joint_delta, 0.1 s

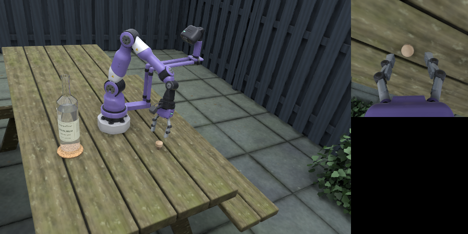R joints -44 9 122 21 51 89, 225 127 87, 12 -21 -97, -87 -49 0, 56. Camera 1058 -337 733, -73 46 -51, 46 88 14

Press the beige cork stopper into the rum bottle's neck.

R503548509478445527492
